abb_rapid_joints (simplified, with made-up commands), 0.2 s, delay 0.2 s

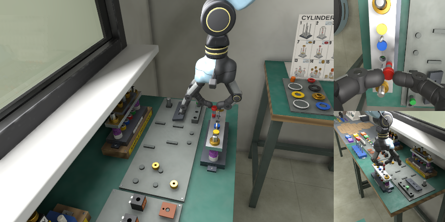R joints 21 46 23 99 -26 42 8, 740 -58 140, -2 -1 -100, 99 13 -2, 11, tips 0 -19 158, 30 96 176, 0 15 160, -30 96 176. Torso joints 568. Camera 611 511 561, 37 -71 -60, -90 -42 -7
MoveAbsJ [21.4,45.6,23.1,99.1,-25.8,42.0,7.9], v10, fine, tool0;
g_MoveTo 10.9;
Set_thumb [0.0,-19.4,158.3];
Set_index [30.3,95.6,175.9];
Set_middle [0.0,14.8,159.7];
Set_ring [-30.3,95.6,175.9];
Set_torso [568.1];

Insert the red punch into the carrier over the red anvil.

MoveAbsJ [21.2,44.6,22.2,101.5,-24.7,40.4,10.9], v50, fine, tool0;
g_MoveTo 0.0;
Set_thumb [0.0,-10.4,153.1];
Set_index [30.3,95.4,176.1];
Set_middle [0.0,1.9,152.7];
Set_ring [-30.3,95.4,176.0];
